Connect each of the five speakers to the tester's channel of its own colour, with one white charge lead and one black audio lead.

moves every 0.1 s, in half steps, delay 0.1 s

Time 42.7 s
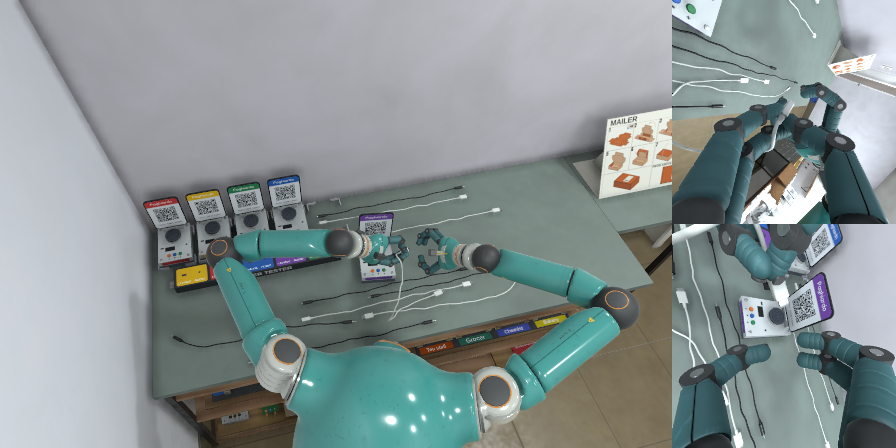C553 R561790444442563552505439579025t500478630i512521631m488520630e651735369 L544780433575560526547423543000t500506644i512492647m488503644e426755415

R542546493482492468500t500496499i500504499m500504500 L486488480508516510500
R539550490482492468500t500494499i500506499m500507500 L487488482508516510500
R535550491480492469500t500494500 L485488482507516508500
R531552491480492469500i500504500 L485488482507516508500
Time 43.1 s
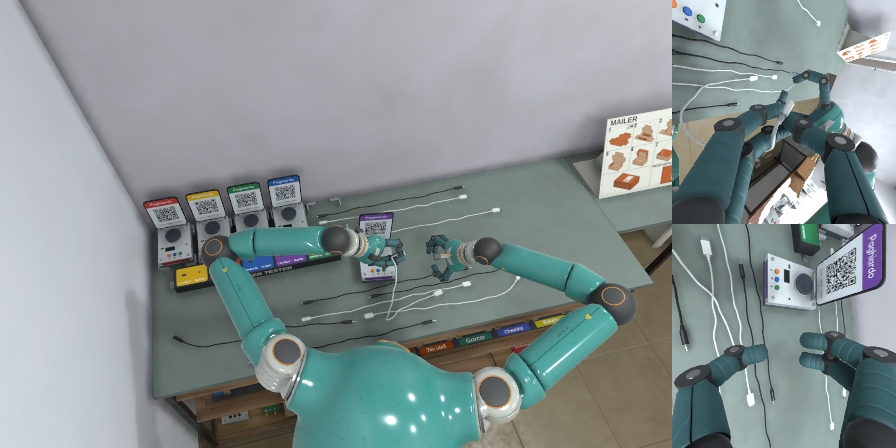C553 R570801442456581539488452587033t500474629i512524630m488524630e649734370 L541778429574564520557424532000t500506644i512492647m488503644e424751414

R526556488480492469500e476496533 L485488482507516508500
R523558487481492471500e471498537 L487488482507516508500
R521558488481492471500e468502540 L487490482507518508500
R518562487481492471500 L487490482507518508500
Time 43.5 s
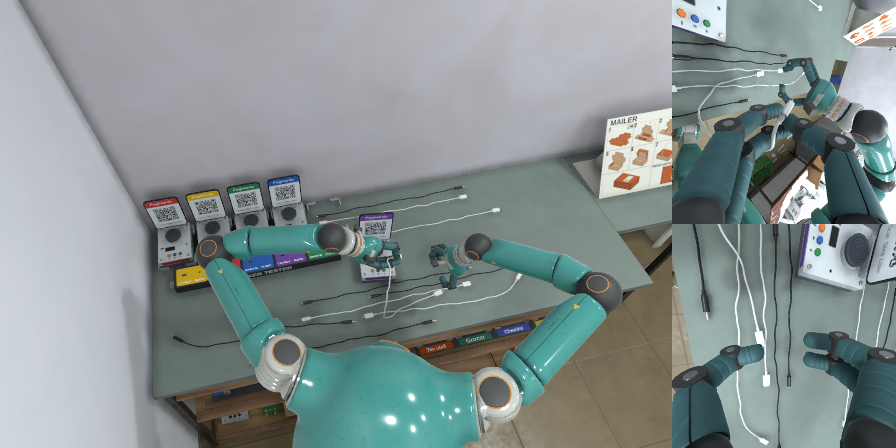C553 R576814439473594523473470591038t500472630i512527630m488527631e644734377 L537775425572568515565426520000t500506644i512492647m488503644e422748412

R515560488479492472500 L485488482507516508500
R511560489479492472500 L487486482507516508500
R509562490479490474500 L487490482505516507500
R505556492485494482500 L487490483504512505500
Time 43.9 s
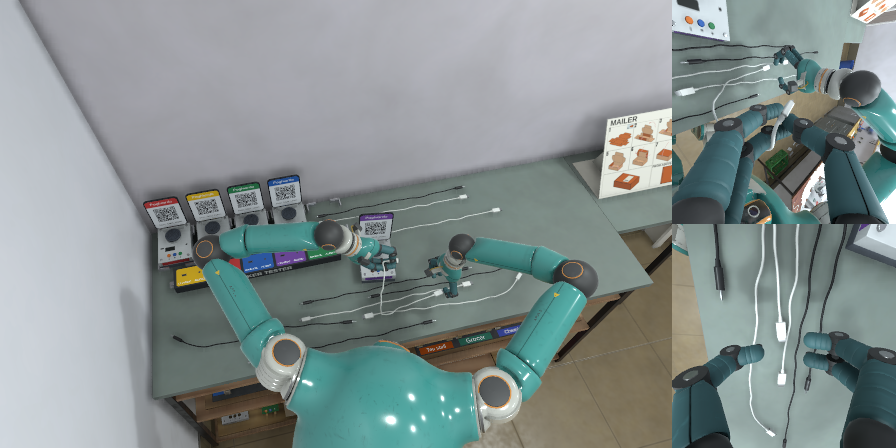C553 R580828436493600506463492592038t500472630i512527630m488527631e636737388 L534773420570571510571430507000t500506644i512492647m488503644e421746411

R502544495492498490500 L489492487503508503500
R503524497 L495494491
hold
R500500500500500500500
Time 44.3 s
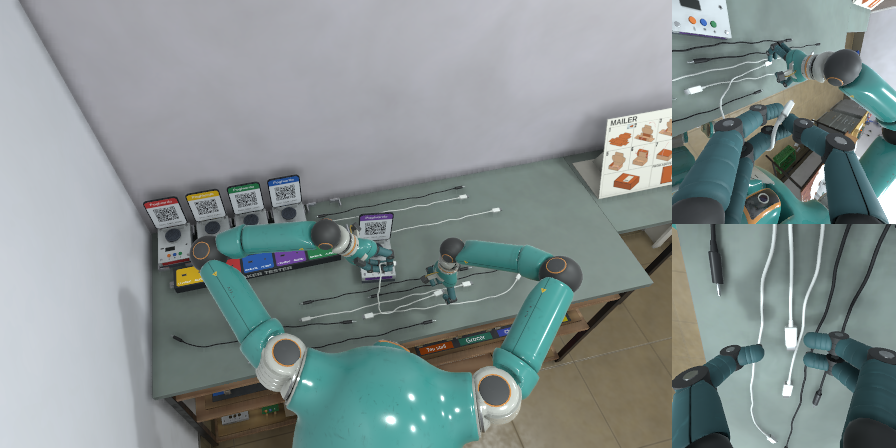C553 R581836435500600500461500592038t500472630i512527630m488527631e630742393 L532771418569572508572431502000t500506644i512492647m488503644e419745409

hold
L498496501
L486472503
L472444506
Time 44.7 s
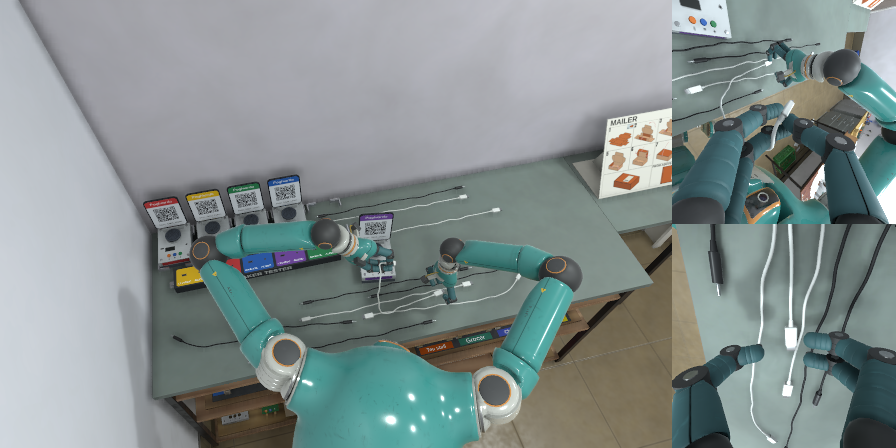C553 R580836435500600500461500592038t500472630i512527630m488527631e630742393 L532770418569572508572431502000t500506644i512492647m488503644e419745409

L466432506e479468474
L467436504e483472477
L482460503
L494490502
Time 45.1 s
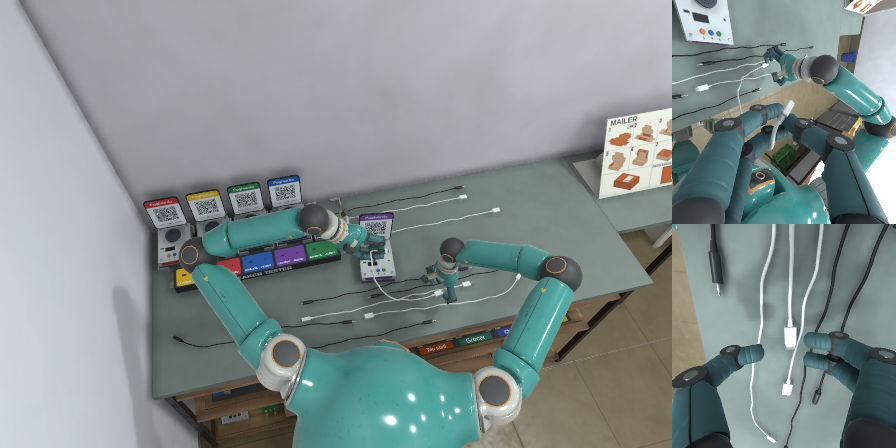C553 R580836435500600500461500592038t500472630i512527630m488527631e630741393 L525756419569572508572431502000t500506644i512492647m488503644e416739404

hold
hold
hold
hold
L489500498
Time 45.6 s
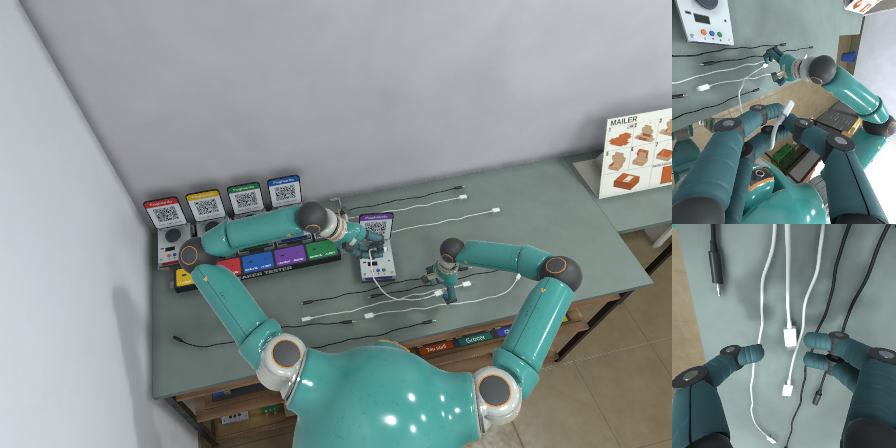C553 R580836435500600500461500592038t500472630i512527630m488527631e630741393 L525756419569572508572431502000t500506644i512492647m488503644e415739404

L474500495
L463500493
L460502491
L463500493
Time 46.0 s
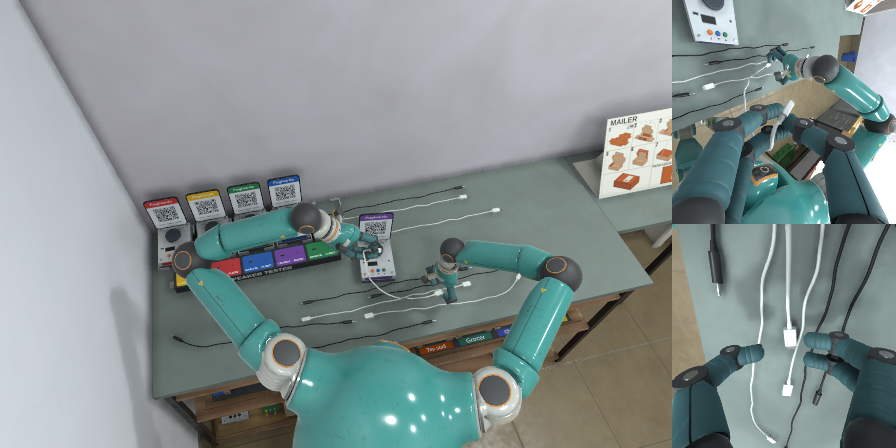C553 R580836435500600500461500592038t500472630i512527630m488527631e630741393 L520756418569572508572431502000t500506644i512492647m488503644e411739400

L470502494
L482510498
L496522500
L508546505
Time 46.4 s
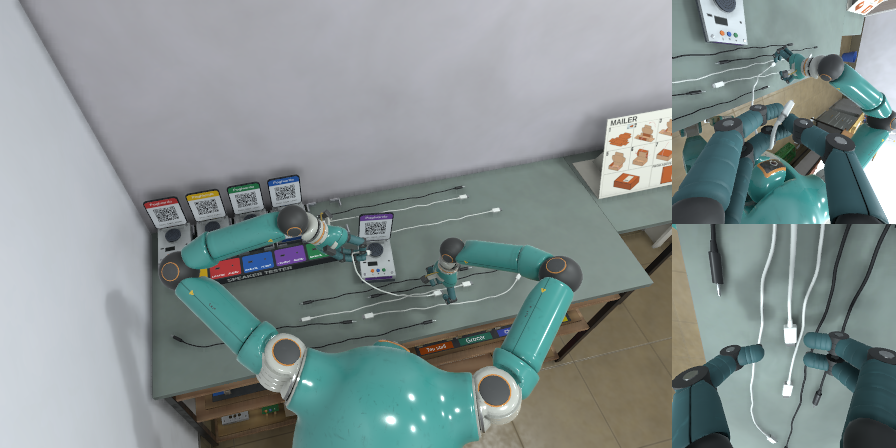C553 R580836435500600500461500592038t500472630i512527630m488527631e630741393 L514758417569572508572431502000t500506644i512492647m488503644e405740393

L514562510
L510544505
L504516500
hold
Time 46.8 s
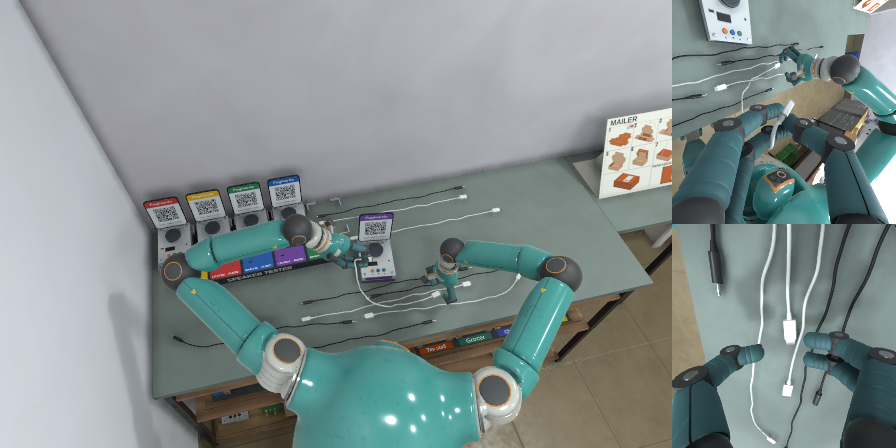C553 R580836435500600500461500592038t500472630i512527630m488527631e630741393 L516767418569572508572431502000t500506644i512492647m488503644e406743395

hold
hold
L491470499
L481444494
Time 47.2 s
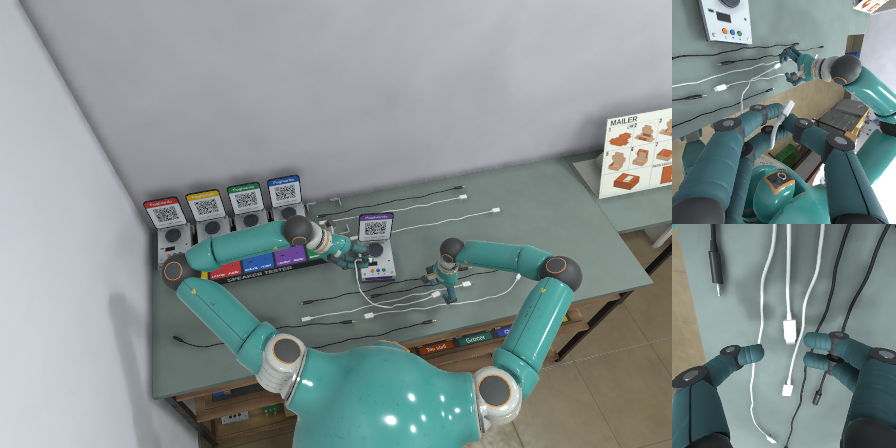C553 R580836435500600500461500592038t500472630i512527630m488527631e630741393 L516768418569572508572431502000t500506644i512492647m488503644e406743395

L466446489
L455462487
L450480487
L452494486
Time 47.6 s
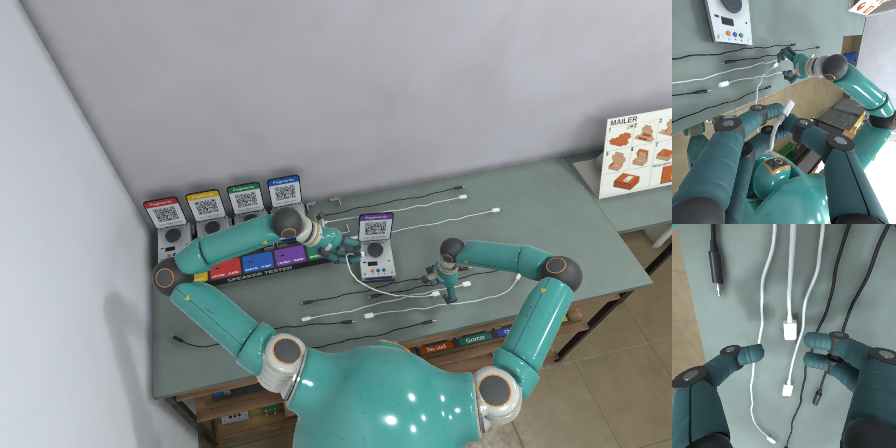C553 R580836435500600500461500592038t500472630i512527630m488527631e630741393 L509757416569572508572431502000t500506644i512492647m488503644e402739388

L469508490
L490524495
L510548503
L522564507e503510514
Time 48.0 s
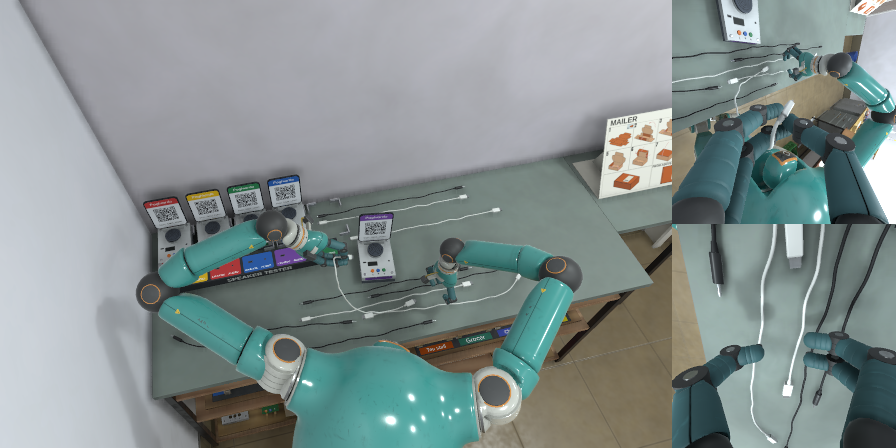C553 R580836435500600500461500592038t500472630i512527630m488527631e630741393 L502760414569572508572431502000t500506644i512492647m488503644e397738379

L516544503
L506512500
L500500500
hold
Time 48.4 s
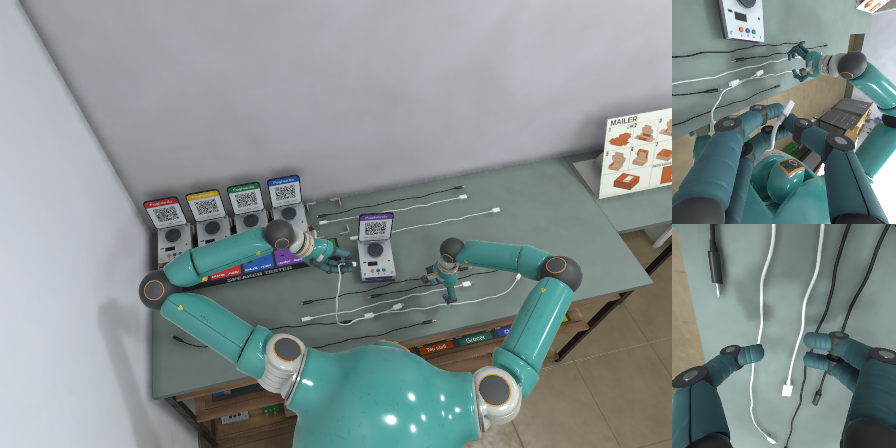C553 R580835435500600500460500592038t500472630i512527630m488527631e630742393 L505767415569572508572431502000t500506644i512492647m488503644e398738380

hold
hold
hold
R497476497501500502500e502480493 L507476502
R493454494502502506500 L514452503
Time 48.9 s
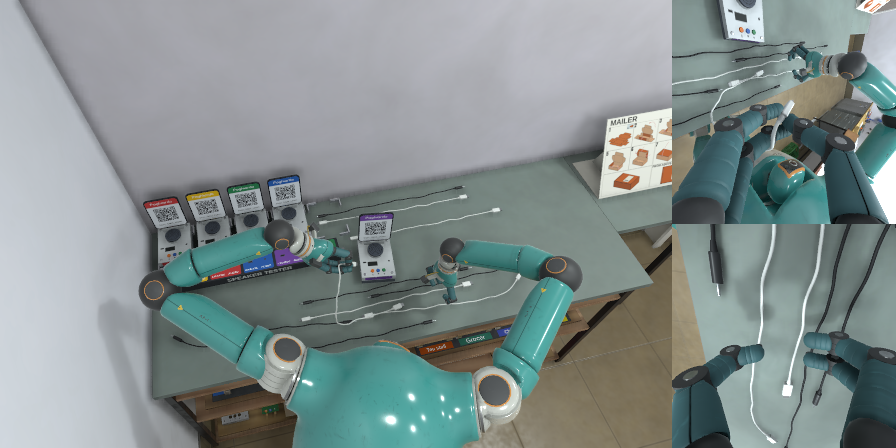C553 R580836435500600500461500592038t500472630i512527630m488527631e630742393 L505767415569572508572431502000t500506644i512492647m488503644e398738380

R495448493504508516500 L523434504506500498500
R496456491505512526500 L530424506511502496500
R497456493508514531500 L537416507517502494500
R495458493506514534500 L541418508521502492500
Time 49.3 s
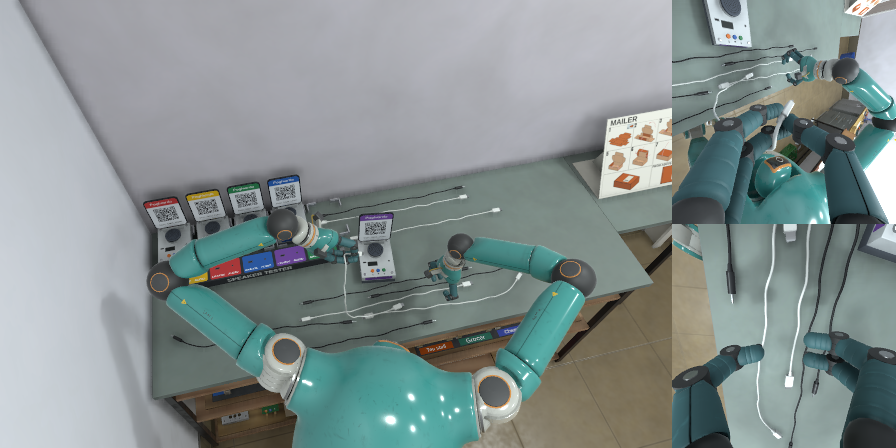C553 R579825434489599504466493594038t500472630i512527630m488527631e636737387 L510754416570571510571430499000t500506644i512492647m488503644e402738388

R493458494504514535500 L541420508522502492500
R495458493504514533500 L542422510523502493500
R495458491504514533500 L545424511523502493500
R493460492503512535500 L545424513523500493500
